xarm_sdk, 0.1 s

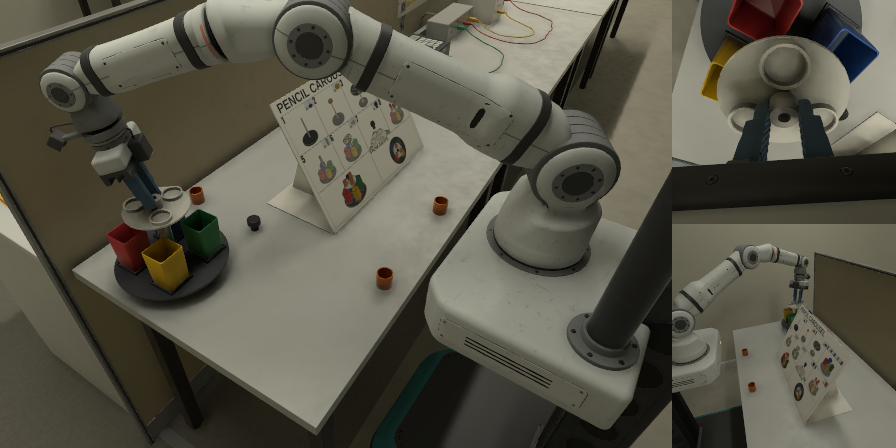R 651 317 180, -20 -16 -97, 64 -77 0, 24. Base. Camera -9 670 703, 44 -61 -66, -81 -58 -1
arm.set_servo_cartesian([650.8, 316.9, 180.4, -179.9, 14.7, 40.0])
arm.set_gripper_position(182)
base.move(0.0, 0.0, 0.0)

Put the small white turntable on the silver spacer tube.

arm.set_servo_cartesian([650.6, 316.7, 169.7, -179.9, 14.7, 40.0])
arm.set_gripper_position(137)
